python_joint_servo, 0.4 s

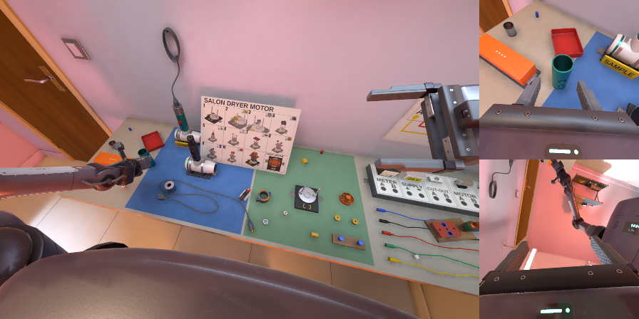R joints 13 73 12 121 -54 59 -132, 381 -163 553, -5 98 -19, -93 -11 -34, 110. L joints 75 80 -129 94 7 -35 -65, 489 544 109, 66 38 -65, 50 -87 0, 64. Torso joints 855. Base. Camera 126 16 757, 57 12 -81, 21 -98 0
right.servo_j([0.230, 1.277, 0.216, 2.115, -0.944, 1.028, -2.296])
right.gripper.move(0.110)
left.servo_j([1.317, 1.402, -2.244, 1.641, 0.117, -0.606, -1.128])
left.gripper.move(0.064)
torso.move(0.855)
base.move(0.000, 0.000, 0.000)

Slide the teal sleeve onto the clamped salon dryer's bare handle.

right.servo_j([0.231, 1.278, 0.215, 2.114, -0.943, 1.028, -2.295])
left.servo_j([1.307, 1.317, -2.079, 1.462, -0.246, -0.406, -0.997])
